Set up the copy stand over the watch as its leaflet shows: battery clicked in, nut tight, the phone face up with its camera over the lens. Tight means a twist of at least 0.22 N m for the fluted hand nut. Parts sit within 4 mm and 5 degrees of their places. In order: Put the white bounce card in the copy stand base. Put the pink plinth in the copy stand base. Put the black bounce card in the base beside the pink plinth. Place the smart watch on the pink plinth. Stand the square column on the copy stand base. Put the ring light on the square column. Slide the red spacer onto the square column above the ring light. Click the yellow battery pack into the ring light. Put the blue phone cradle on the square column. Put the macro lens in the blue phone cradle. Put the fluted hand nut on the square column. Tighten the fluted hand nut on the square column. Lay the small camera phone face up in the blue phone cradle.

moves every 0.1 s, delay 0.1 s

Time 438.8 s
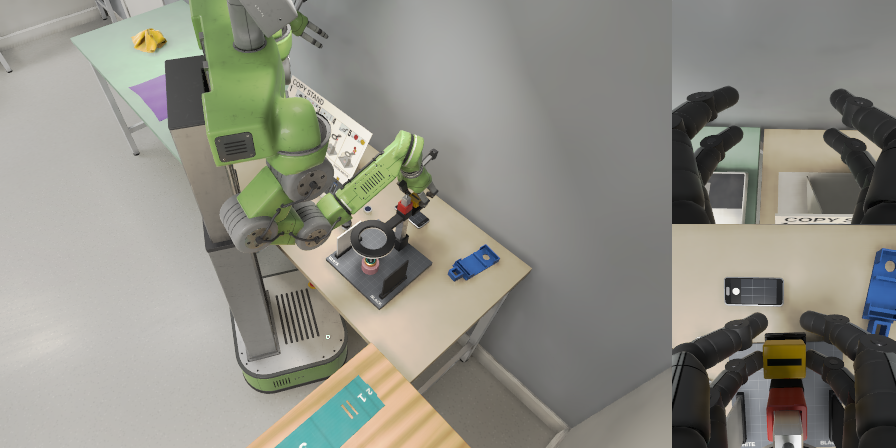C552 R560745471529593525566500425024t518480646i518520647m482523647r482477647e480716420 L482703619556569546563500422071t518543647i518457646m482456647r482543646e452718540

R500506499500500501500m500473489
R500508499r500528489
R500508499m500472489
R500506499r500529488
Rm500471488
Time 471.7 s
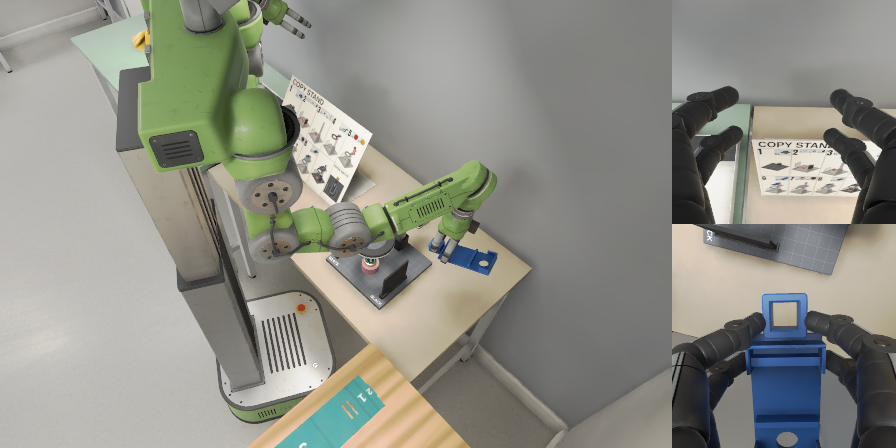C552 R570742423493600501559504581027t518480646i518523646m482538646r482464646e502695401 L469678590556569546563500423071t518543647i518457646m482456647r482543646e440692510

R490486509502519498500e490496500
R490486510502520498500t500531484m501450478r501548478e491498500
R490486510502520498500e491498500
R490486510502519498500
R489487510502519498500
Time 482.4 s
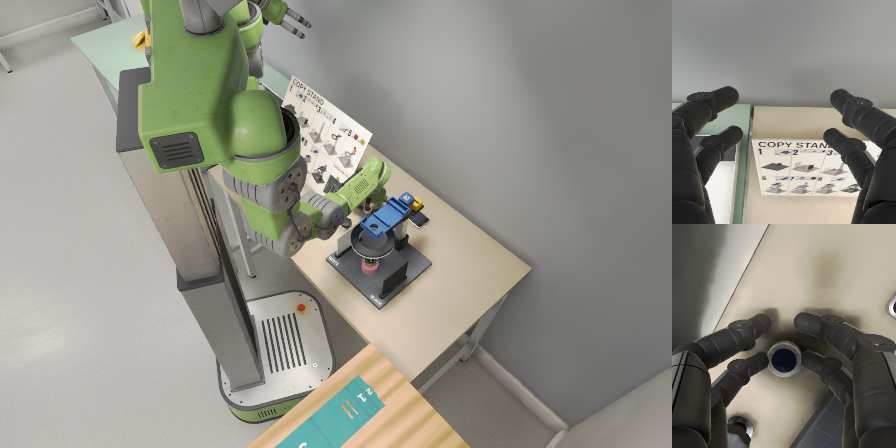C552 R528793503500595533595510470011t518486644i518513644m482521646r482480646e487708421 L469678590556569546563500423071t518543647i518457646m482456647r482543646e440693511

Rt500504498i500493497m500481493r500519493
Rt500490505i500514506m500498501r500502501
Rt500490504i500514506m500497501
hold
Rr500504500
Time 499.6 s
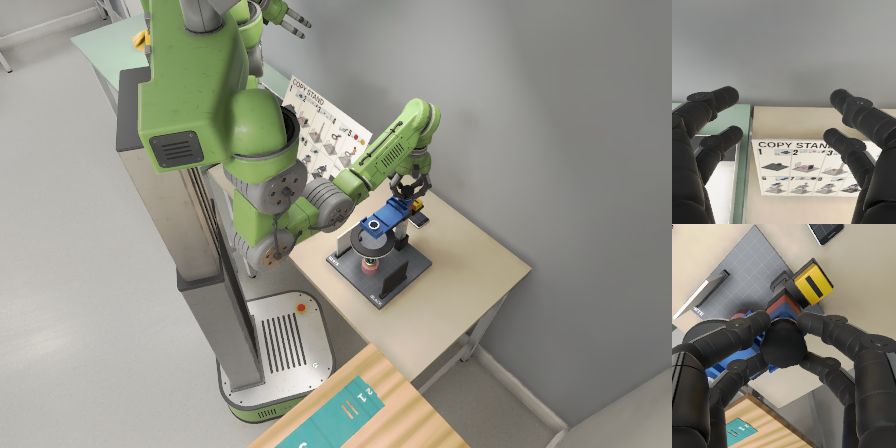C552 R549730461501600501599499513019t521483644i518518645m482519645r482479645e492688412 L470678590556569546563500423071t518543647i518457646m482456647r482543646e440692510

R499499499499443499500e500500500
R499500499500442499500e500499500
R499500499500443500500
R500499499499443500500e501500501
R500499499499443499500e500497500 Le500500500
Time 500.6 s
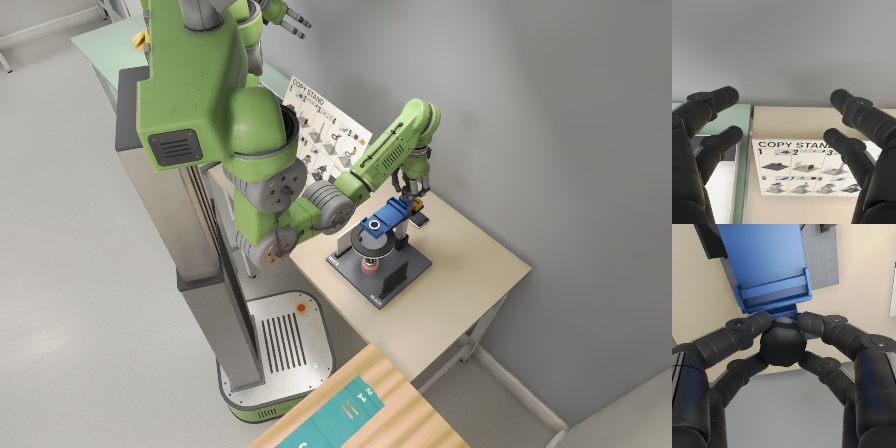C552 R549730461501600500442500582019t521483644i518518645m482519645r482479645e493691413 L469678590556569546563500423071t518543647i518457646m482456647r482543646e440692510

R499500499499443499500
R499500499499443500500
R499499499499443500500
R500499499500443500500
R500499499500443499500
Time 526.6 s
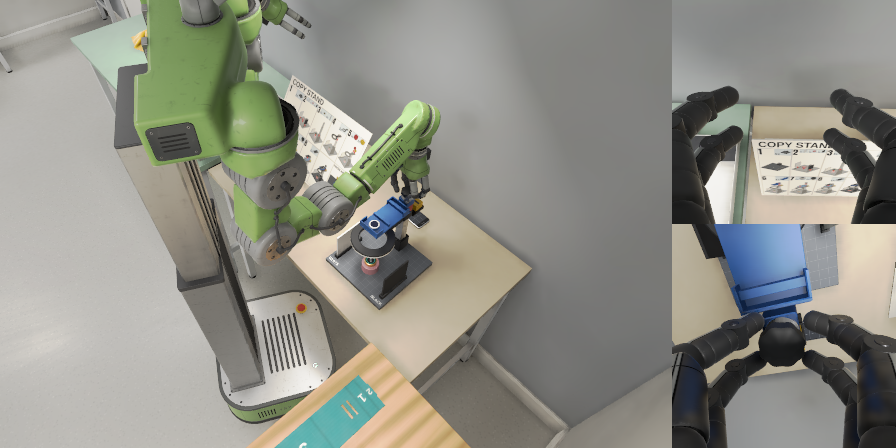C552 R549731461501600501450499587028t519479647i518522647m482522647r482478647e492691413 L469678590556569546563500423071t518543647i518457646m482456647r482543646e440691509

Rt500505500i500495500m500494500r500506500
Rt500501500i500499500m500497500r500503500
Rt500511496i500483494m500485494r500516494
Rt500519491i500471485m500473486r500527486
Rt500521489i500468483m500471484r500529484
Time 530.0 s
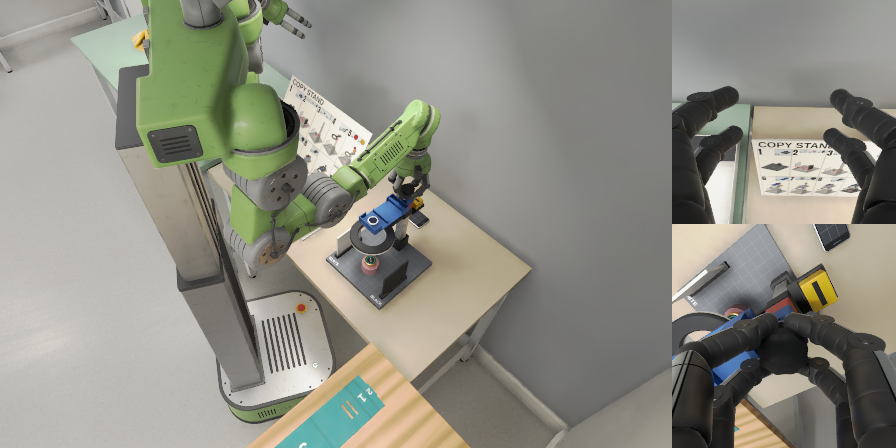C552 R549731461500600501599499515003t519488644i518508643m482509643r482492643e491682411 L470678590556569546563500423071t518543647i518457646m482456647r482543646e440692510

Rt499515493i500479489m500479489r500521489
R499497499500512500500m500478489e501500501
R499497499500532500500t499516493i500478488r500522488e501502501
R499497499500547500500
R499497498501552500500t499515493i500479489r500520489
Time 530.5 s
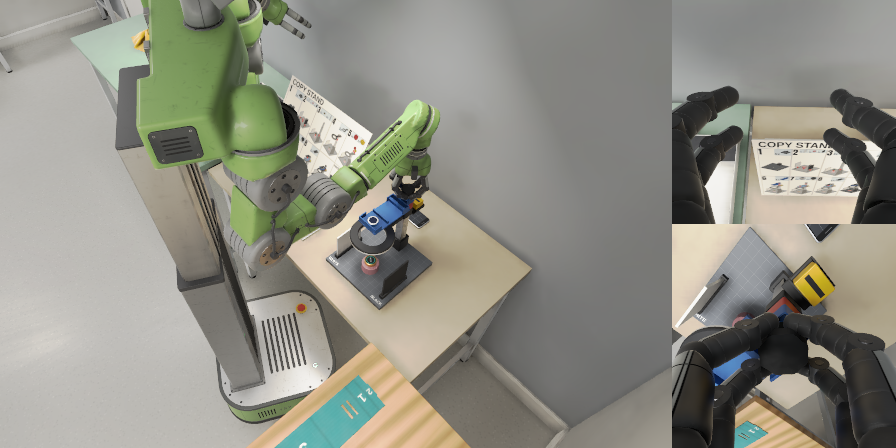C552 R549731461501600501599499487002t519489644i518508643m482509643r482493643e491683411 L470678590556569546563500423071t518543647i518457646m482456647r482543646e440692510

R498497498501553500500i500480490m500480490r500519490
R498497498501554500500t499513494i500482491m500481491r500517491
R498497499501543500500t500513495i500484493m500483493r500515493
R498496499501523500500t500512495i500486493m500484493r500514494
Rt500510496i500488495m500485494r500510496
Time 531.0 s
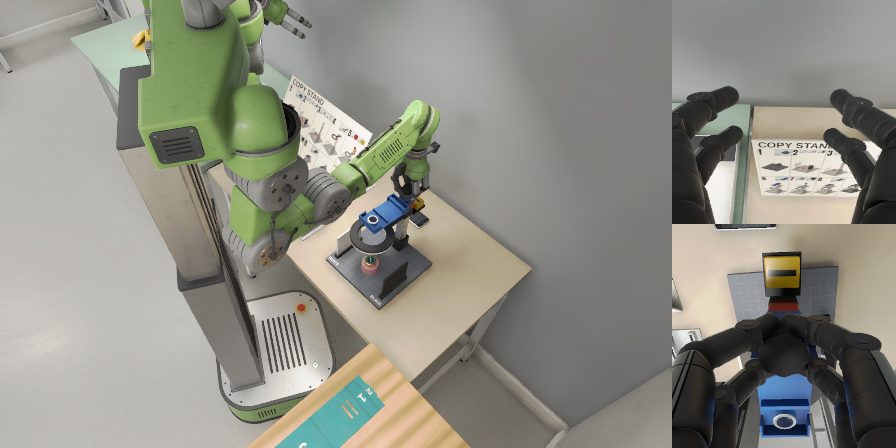C552 R549731461501600500560500420000t518490644i518504642m482508643r482497641e490678411 L470678590556569546563500423071t518543647i518457646m482456647r482543646e440692510

Rt500508497i500490496m500487494r500507497
Rt500505499i500495499m500492497r500503500
Rt500502500i500498501m500496499r500500501
Rt500501500i500499500m500499500
Rt500499500i500500501m500501500
Rt500498500i500501500r500498500
Rt500497500i500502500m500502500
Rt500496501i500503501r500496501
Rt500490502i500512503m500509502r500486503
Rt500482503i500521505m500517503r500476505
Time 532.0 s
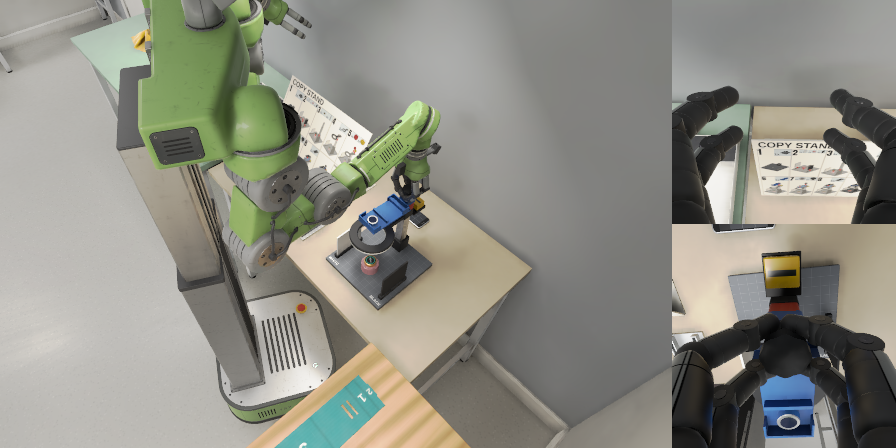C552 R549732461501600500559500419000t519489643i518505641m482510643r482497641e490678411 L470678590556569546563500423071t518543647i518457646m482456647r482543646e439692510

Rt500478504i500527506m500520504r500470506
Ri500530506m500521504r500467506
R498499498t500498501i500516502m500509501r500482502
Rt500505500i500500501m500499500r500500501
Ri500493500m500495500r500508500
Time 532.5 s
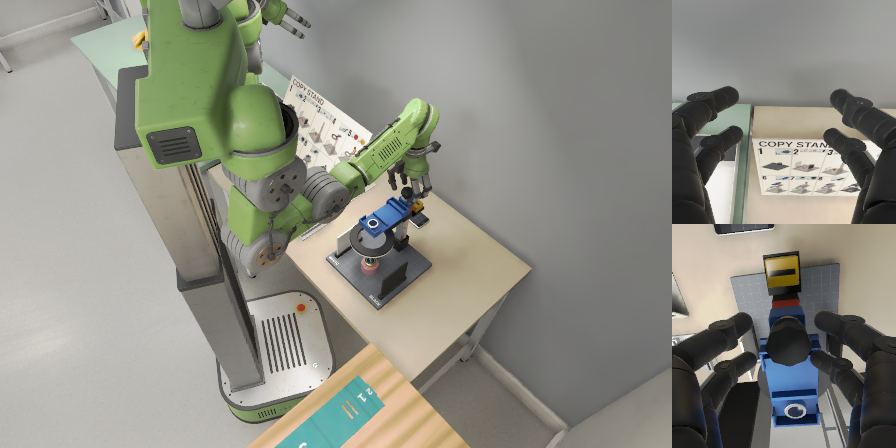C552 R549730461501600501557500418049t519468647i518534647m482532647r482465647e490677411 L469678590556569546563500423071t518543647i518457646m482456647r482543646e440692510

Rm500495500r500510500
Ri500495499m500497500
hold
hold
hold
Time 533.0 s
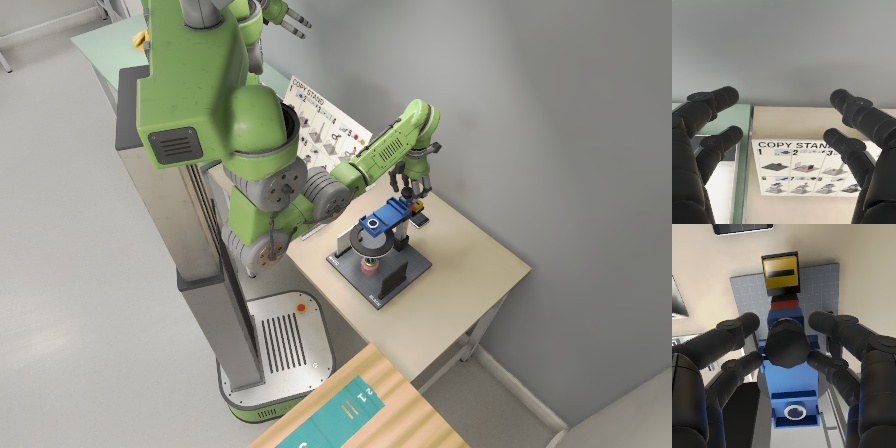C552 R549730461501600501556500417037t519474646i518527647m482527647r482474647e490678411 L470678590556569546563500423071t518543647i518457646m482456647r482543646e440692510

hold
hold
hold
hold
R499500499
R499501499
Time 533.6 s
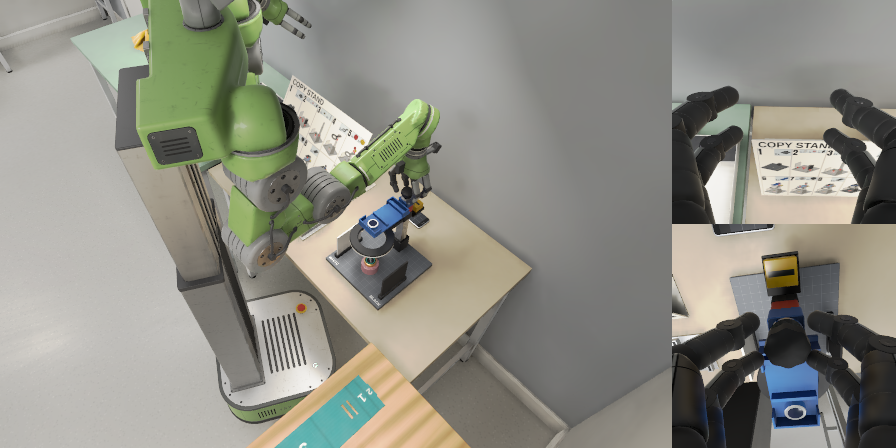C552 R549730461501600501556500417036t519474646i518526646m482527647r482474647e490678411 L470678590556569546563500423071t518543647i518457646m482456647r482543646e440692510

hold
hold
R501489495 L515508497501503504500
R504480489500501500500 L532517495502507508500
R512478476500502498500 L543523492503509510500
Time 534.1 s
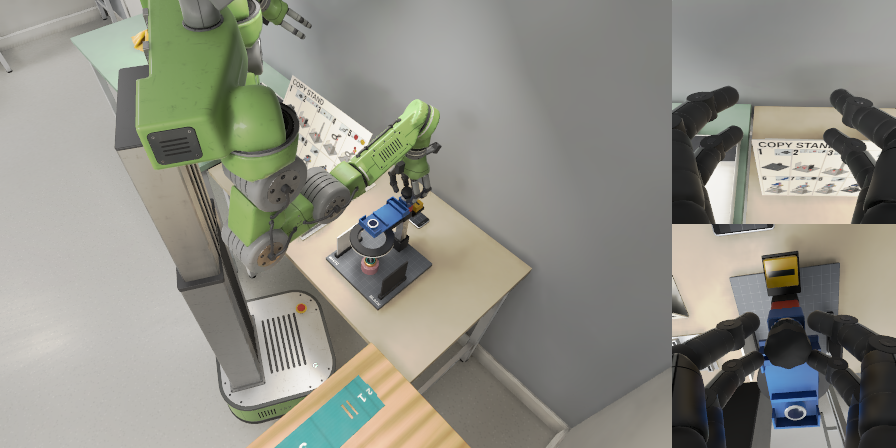C552 R549730461501600501556500417036t519474646i518526646m482526647r482474647e490677411 L471679590556570546562502422071t518543647i518457646m482456647r482543646e440693510

R519483462501504497500 L546525490503510511500
R522485452501505495500 L546527487502511511500
R522486448501505494500e498507490 L545527484502511511500e516513498
R521486447501506494500 L543527482502511511500e516514497
R520486446501506493500 L543527481502511511500
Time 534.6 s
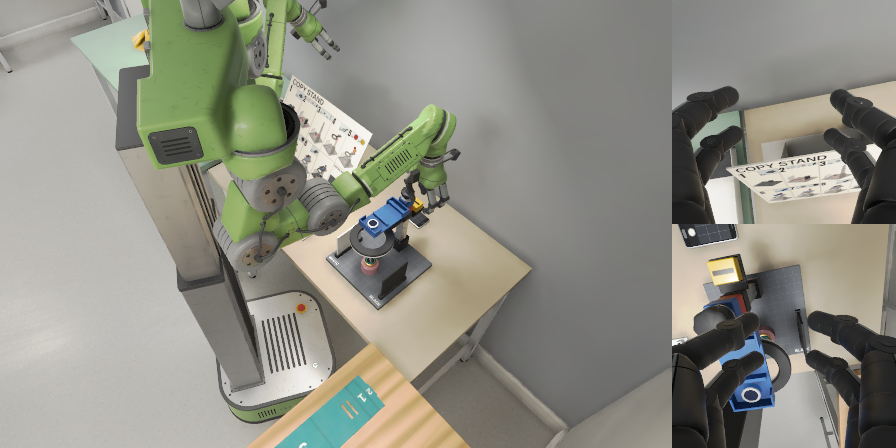C552 R558720442508600502551498414036t519474646i518526646m482526647r482474647e489680404 L495693584549578539545516412071t518543647i518457646m482456647r482543646e449699508

R518486445501506493500 L542528479501511510500
R516485445501506493500 L541529477501512510500
R514486444501506494500 L539530475501512510500
R512486444501506494500 L538530474501512509500
R510486443502506493500 L537530472500513509500
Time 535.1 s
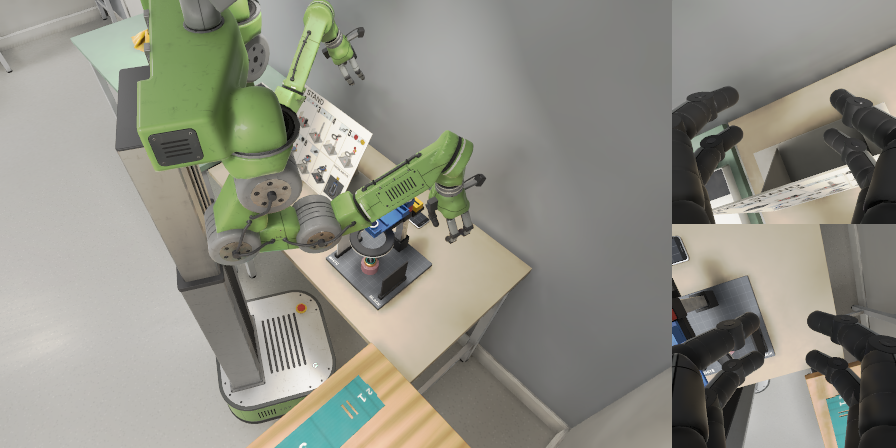C552 R568713414520598504541496409036t519474646i518526646m482526647r482474647e487684395 L516709573540586533523526406071t518543647i518457646m482456647r482543646e456704505

R507487443502506493500 L535531471500513509500
R504487442501506493500 L533531469500513509500
R502488442501506493500 L531532468500513509500
R499489442502506493500 L530532467500513508500
R496491442502506493500 L528533466499513508500
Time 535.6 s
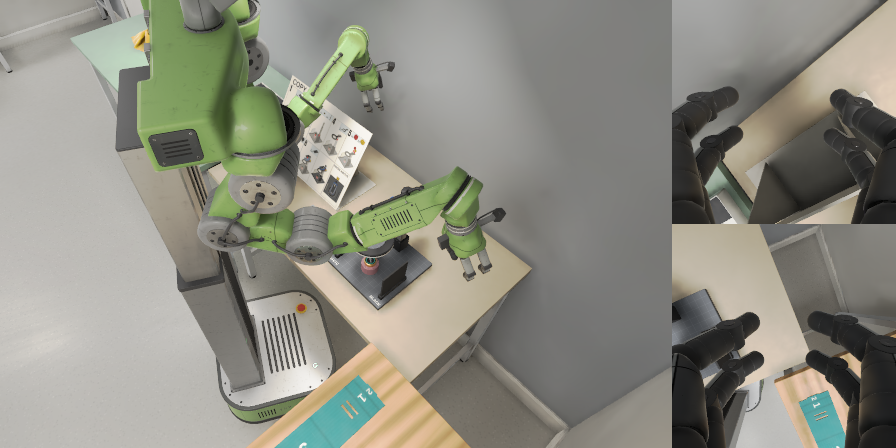C552 R571706384532595505530495405036t519474646i518526646m482526647r482474647e484685389 L534725557531592525496528404071t518543647i518457646m482456647r482543646e462707501

R492492442502506493500 L526533464499513508500
R488494442502505493500e497501494 L524533463499514508500e512507494
R485497443502505492500 L522534463498514508500
R481499445502506492500 L521534463498514507500
R477502447502506492500 L519534462498513507500
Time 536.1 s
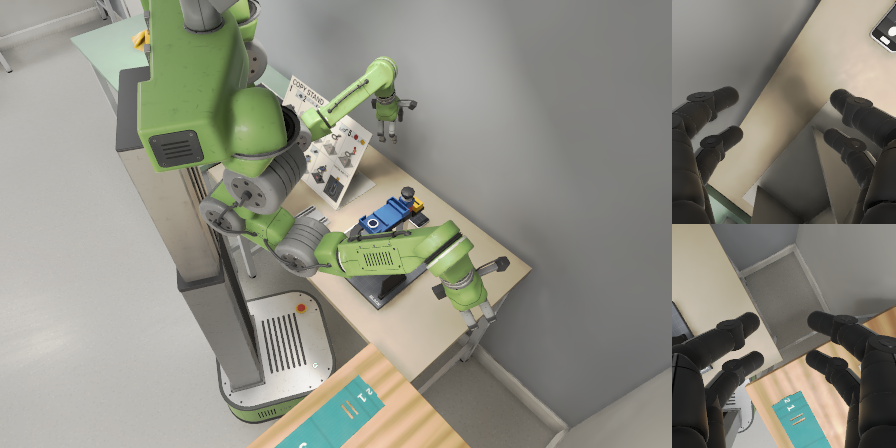C552 R567703354544589506521496402036t519474646i518526646m482526647r482474647e481686383 L547743539521596518469524408071t518543647i518457646m482456647r482543646e468710498

R474505447502506493500 L518534462497514507500
R471509449502505493500 L516535462497514507500
R469511453503505493500 L514536461497514506500
R469513461502505493500 L513536461497514506500
R472513469502504494500 L513537462496514506500
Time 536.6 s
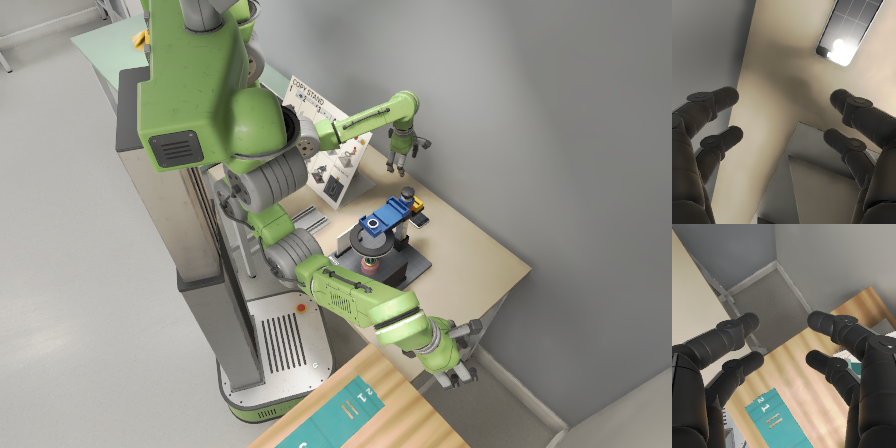C552 R553706328557582505511499401036t519474646i518526646m482526647r482474647e476689379 L556762518511599510445515418071t518543647i518457646m482456647r482543646e475710494

R483509483 L513537463496514505500
R493503494 L513537464495513505500
L513534469495512504500
L512528475496510503500
L506515486498506502500
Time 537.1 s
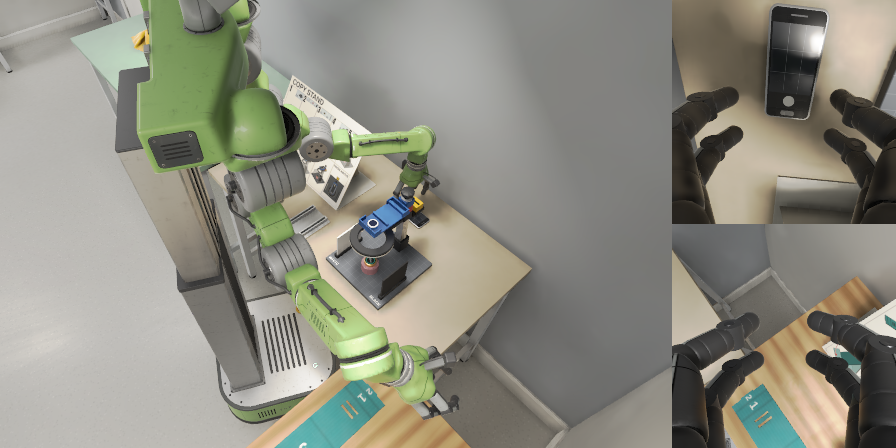C552 R546710319561579505507500400036t519474646i518526646m482526647r482474647e473691378 L563782499501600502426503433071t518543647i518457646m482456647r482543646e486708490

L501504495
L499499500
hold
hold
hold
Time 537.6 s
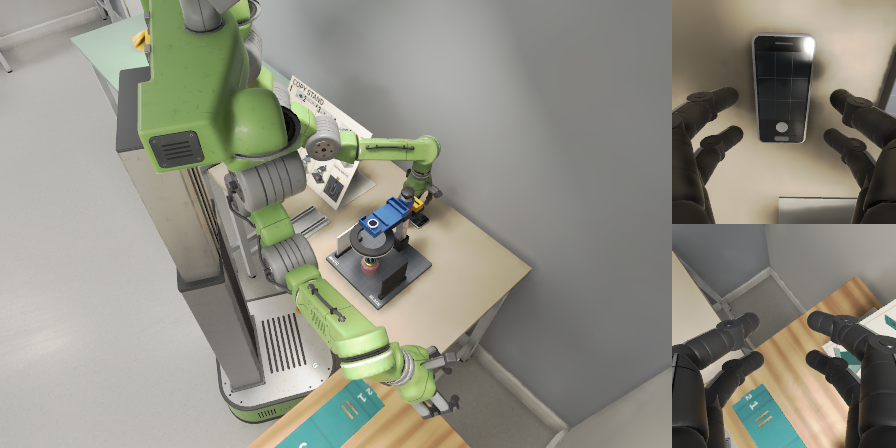C552 R546710319561579505507500400036t519474646i518526646m482526647r482474647e473691378 L564786495499600501422500437071t518543647i518457646m482456647r482543646e489706490

R500500502 L499500502
L499500502
R499499502
hold
hold
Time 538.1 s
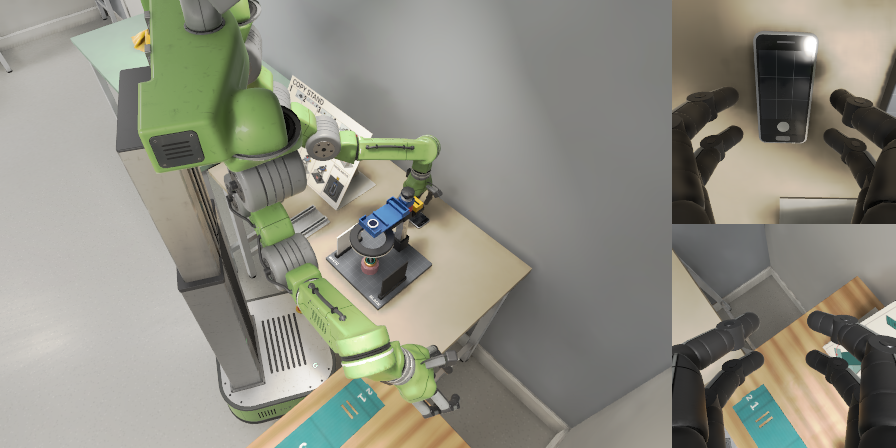C552 R546710320561579505507500400036t519474646i518526646m482526647r482474647e473691378 L565786495500600501422500437071t518543647i518457646m482456647r482543646e489706490

hold
L499511500499501499500
L500521500
L499525500
L500521500
L498513500
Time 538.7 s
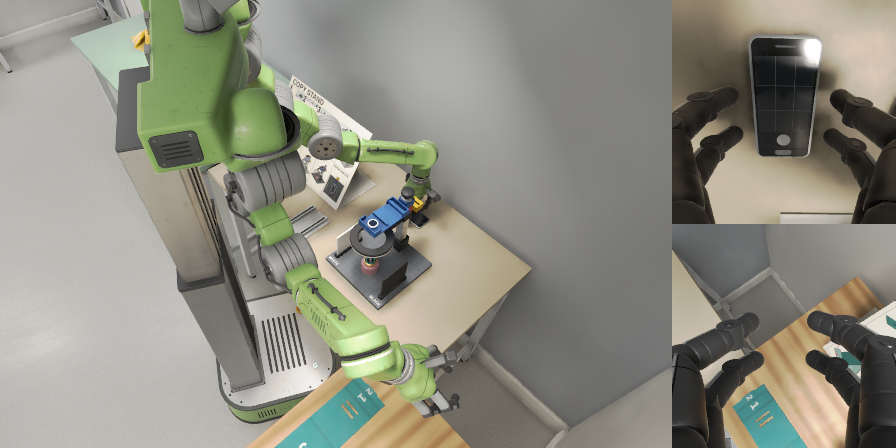C552 R546710320561579505507500400036t519474646i518526646m482526647r482474647e473691378 L565793495500600500422500438071t518543647i518457646m482456647r482543646e491706490

hold
hold
R498499501 Lt500497500i500503500m500503500r500497501
Lt500491500i500509500m500509500r500494501
Lt500494500i500510500m500511500
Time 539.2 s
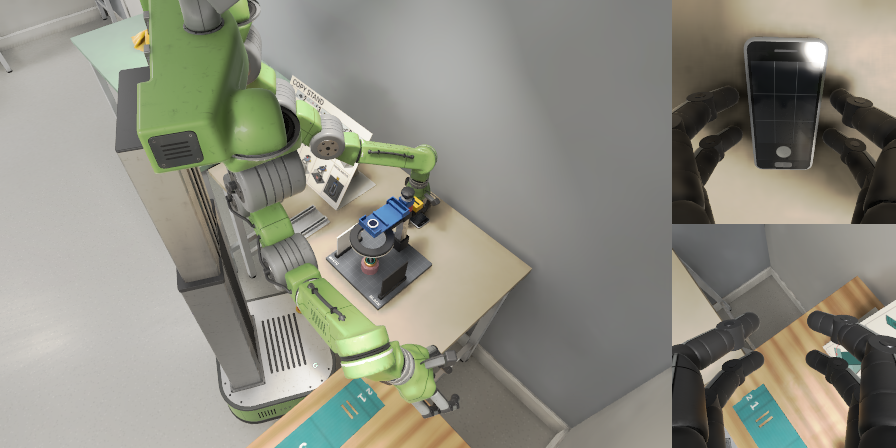C552 R546710320561579505507500400036t519474646i518526646m482526647r482474647e473691379 L565795495501600500422500438070t518543647i518457646m482456646r482543646e493705490

Lt500495500i500505500m500505500
Lt500496500i500504500m500505500r500495500
Li500499500r500495500
Lt500501500
Lt500501500m500501500r500495500
Lr500495500
hold
Lr500495500
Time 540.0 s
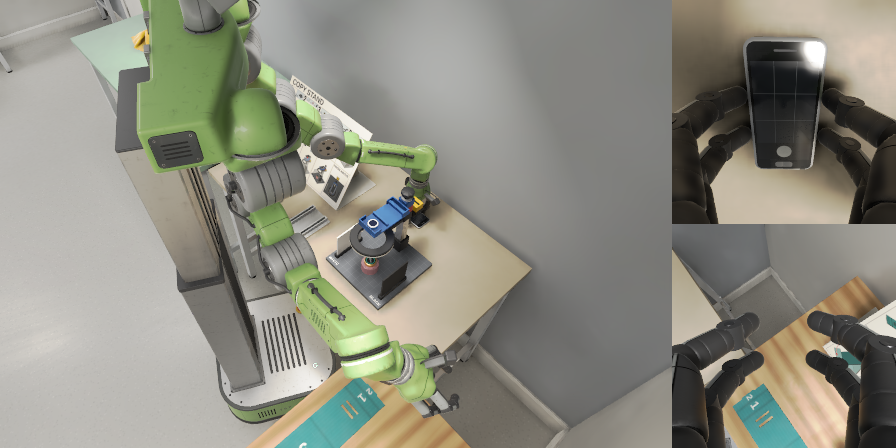C552 R546710320561579505507500400036t519474646i518526646m482526647r482474647e473691379 L565795495500600500422500438058t518537647i518463647m482464646r482537646e493705490

Lt500496500i500505500m500505500
Lt500491498i500513498m500513498r500487498
Lt500485497i500521496m500521496r500480496
Lt500485497i500521495m500521495r500479496
hold
Lt500487497r500481496
Li500519496m500519496r500482497
Lt500488497i500518496m500518496r500483497
L498499500i500517496
L499486500500503500500
L500471500500507499500
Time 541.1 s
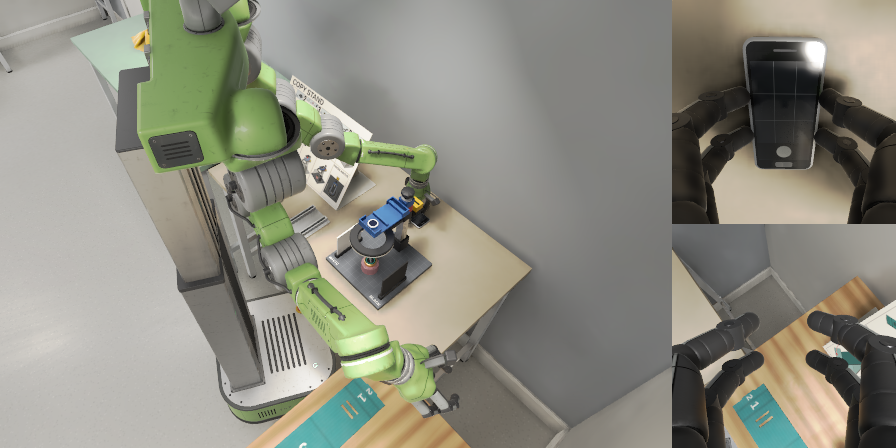C552 R546710320561579505507500400036t519474646i518526646m482526647r482474647e473691379 L565795495500600500422500438053t518534646i518466646m482466646r482535646e492706490

L502457499500512498500i500518496m500519496
L502451497500515498500
L505448494500517498500i500519496r500482497
L506449492500517498500
L508450490501517499500
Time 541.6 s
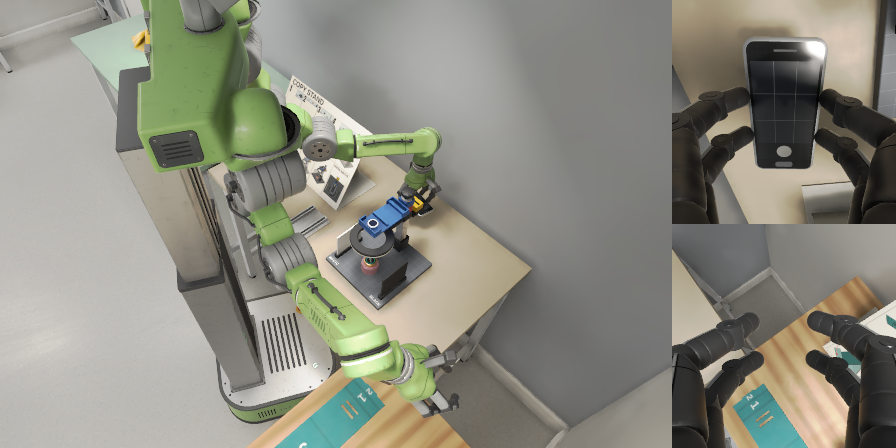C552 R546710320561579505507500400036t519474646i518526646m482526647r482474647e473691379 L566775494504600500411503455053t518534646i518466646m482466646r482535646e487706489

L509451489501516499500
L509451487501516499500
L508451484501517499500
L507452481501517499500
L506453478501517500500e513483491
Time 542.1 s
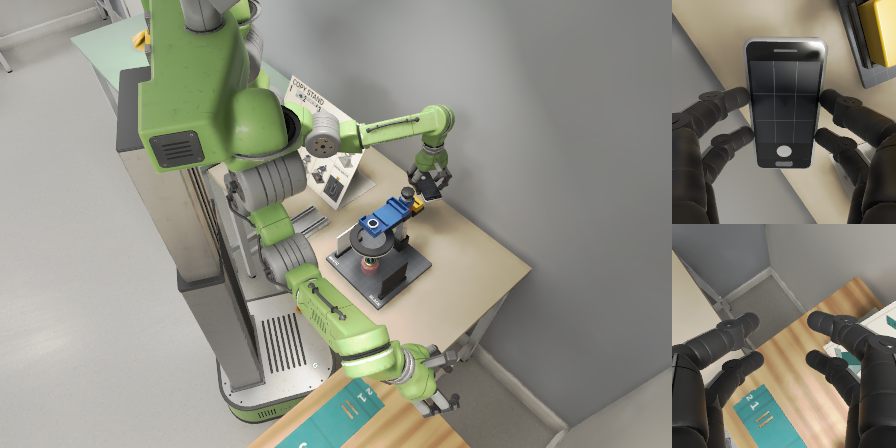C552 R546710320561579505507500400036t519474646i518526646m482526647r482474647e473691379 L571751487507600500402507483053t518535646i518466646m482467646r482535646e490700487

L504455474501517500500e513484490
L501457471501517500500
L497461468501517500500
L492465465501517501500
L485471462501517501500
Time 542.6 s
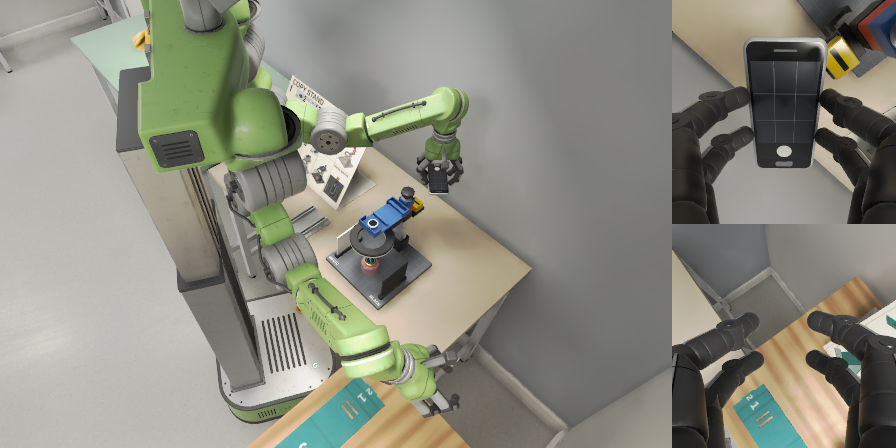C552 R546710320561579505507500400036t519474646i518526646m482526647r482474647e473691379 L572729473508600500401508514053t518535646i518466646m482467646r482535646e495692481

L478476462501516501500
L471482463501516501500
L466487465501517501500
L461494468500517502500
L458499472500517502500
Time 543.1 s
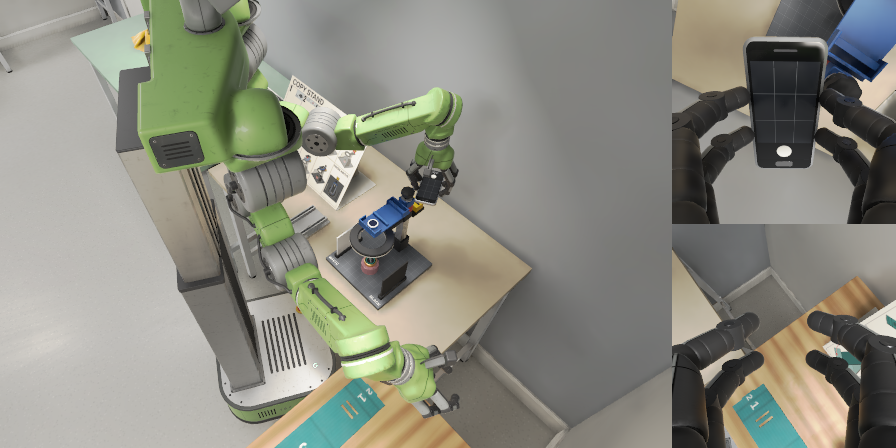C552 R546710320561579505507500400036t519474646i518526646m482526647r482474647e473691379 L560718454507600501410506542053t518535646i518466646m482467646r482535646e488687473

L455504478501517502500
L454509484501517503500
L455515493500516503500
L459520501500515503500
L469524509500514503500
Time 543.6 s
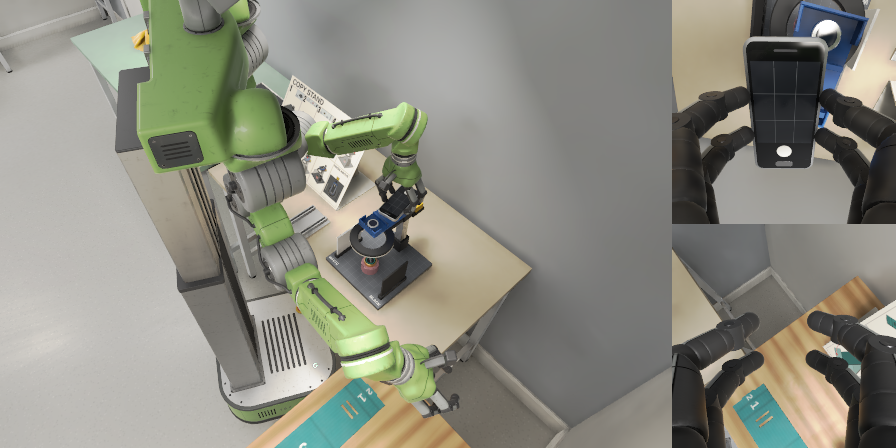C552 R546710320561579505507500400036t519474646i518526646m482526647r482474647e473691379 L538721444505600500426504567053t518535646i518466646m482467646r482535646e471690473

L479525513500512503500
L489516511500508502500
L496506505
Le492479504
Le492479503
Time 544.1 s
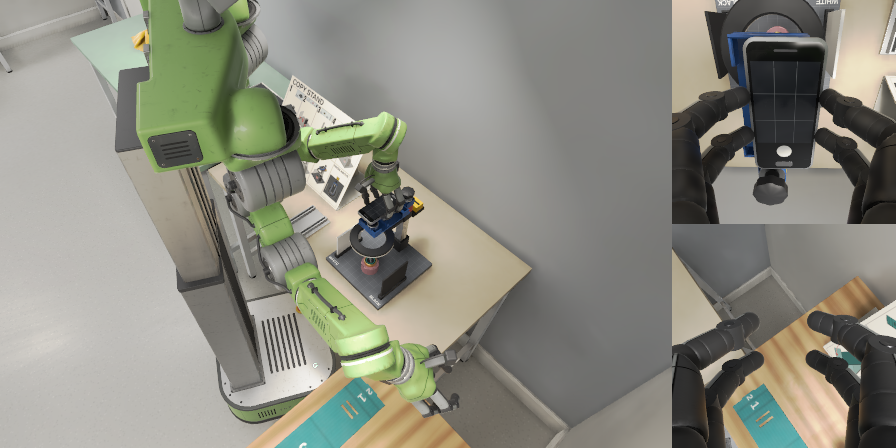C552 R546710320561579505507500400036t519474646i518526646m482526647r482474647e473691378 L529730448502600499438502579053t518535646i518466646m482467646r482535646e462697477

hold
hold
L498499501
L497499501
hold
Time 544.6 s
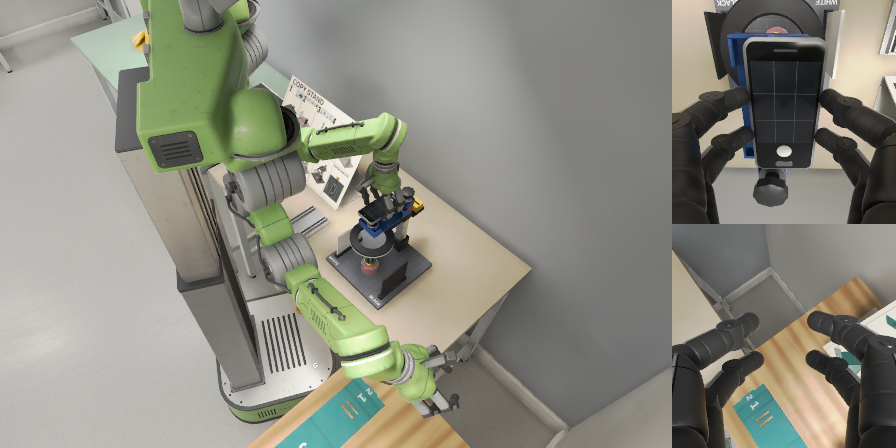C552 R546710320561579505507500400036t519474646i518526646m482526647r482474647e473691379 L529731448501600500438501579053t518535646i518466646m482467646r482535646e463697477

hold
L499499501
hold
L500500500
L503501497499500502500
L505502496498500503500
L507502495498500503500
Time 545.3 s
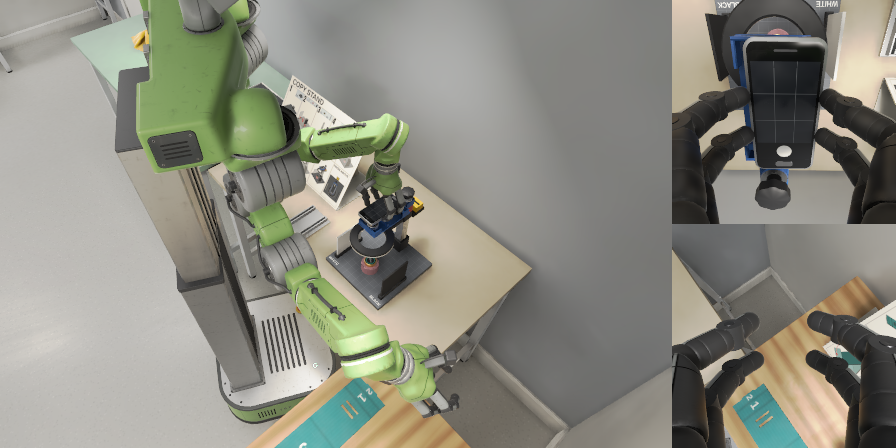C552 R546710320561579505507500400036t519474646i518526646m482526647r482474647e473691379 L530731447499600499438501579053t518535646i518466646m482467646r482535646e463696477

L505503497498500502500e507496498
L502503499e503497500
L499504500e500500501
L498504501e499501501
Re500501500 L499502502e499499501
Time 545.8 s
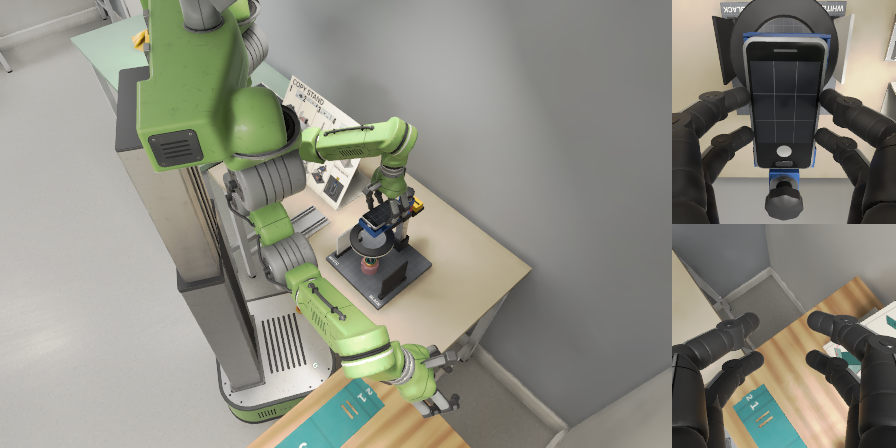C552 R546710320561579505507500400036t519474646i518526646m482526647r482474647e473691379 L532733446497600497438501579053t518535646i518466646m482467646r482535646e466695476

Re500502500 L501501503e500497501
L501501503501500499500
L500501501502500498500
L498502500503500496500
L497503500503500496500
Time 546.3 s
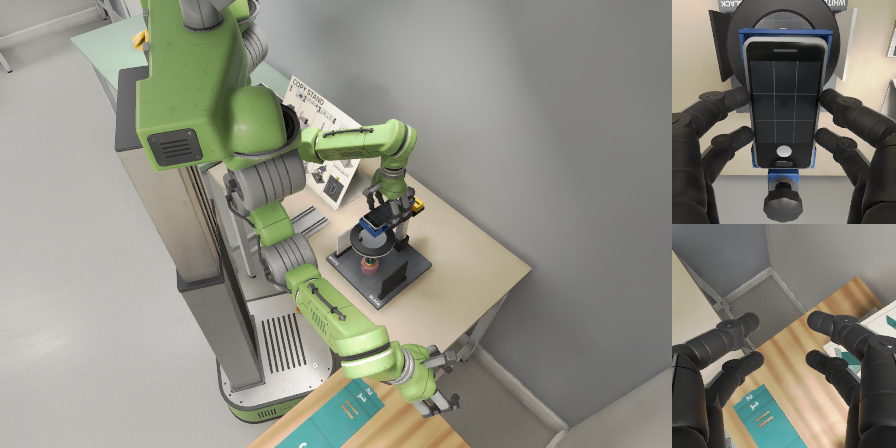C552 R546710320561579505507500400036t519474646i518526646m482526647r482474647e473691379 L532734446499600499438500579053t518535646i518466646m482467646r482535646e466695476

L497502500502500497500
L497501500
hold
hold
hold
L500500499
